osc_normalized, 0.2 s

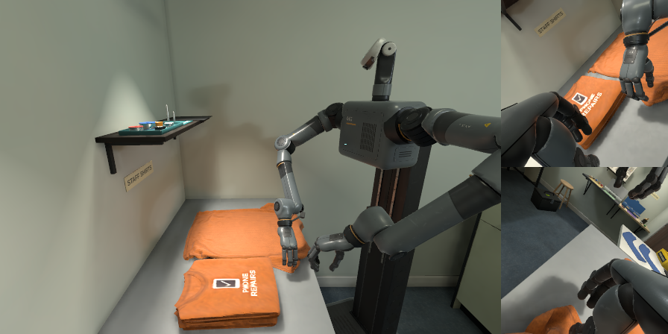R 428 27 53, 0 1 -100, 24 97 1, 34, tips 16 22 124, 26 73 125, 6 71 124, -15 69 121. L 420 252 203, 7 -6 -100, -80 59 -9, 28, tips 17 -24 124, 26 -69 125, 6 -69 125, -15 -69 121. Base. Camera 808 785 722, -26 -92 -29, -96 27 -2

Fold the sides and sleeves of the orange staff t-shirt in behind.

[-0.014, -0.044, -0.004, 0.000, 0.000, 0.000, 0.20, 0.000, 0.000, 0.000, 0.000, 0.000, 0.000, 0.000, 0.007, 0.002, -0.003, 0.012, 0.000, 0.000, 0.000, 0.000, 0.000, 0.000, 0.000, 0.41, 0.000, 0.000, 0.000, 0.000, 0.000, 0.000, 0.000, 0.000, 0.000, 0.000, 0.000, 0.000, 0.000, 0.000, 0.000]
